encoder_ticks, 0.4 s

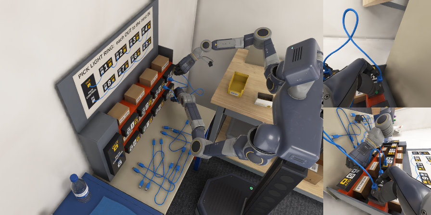R joints 54 99 -106 75 -34 37 63, 638 -240 267, 69 0 -72, -5 100 -5, 3, tips 17 33 124, 16 57 126, 7 45 63, -10 42 56, -22 42 51. L joints -11 50 -53 54 31 -34 -51, 619 -171 106, 71 0 -71, 0 100 0, 3, tips 14 -34 124, 16 -59 126, 7 -45 63, -10 -43 55, -22 -42 50. Torso joints 653. Base. Camera 193 839 1280, 30 -58 -76, -89 -46 1
2661,3176,840,2900,1663,2466,2767,3,17,33,124,16,57,126,7,45,63,-10,42,56,-22,42,51,1924,2616,1448,2658,2405,1661,1463,3,14,-34,124,16,-59,126,7,-45,63,-10,-43,55,-22,-42,50,653,0,0,2048

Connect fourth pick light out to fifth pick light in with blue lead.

2631,3165,845,2838,1662,2507,2741,0,20,67,108,23,24,108,7,45,63,-10,42,57,-22,42,51,1920,2621,1448,2646,2415,1666,1456,0,17,-52,118,19,-40,119,7,-45,63,-10,-44,55,-22,-42,50,653,0,0,2048
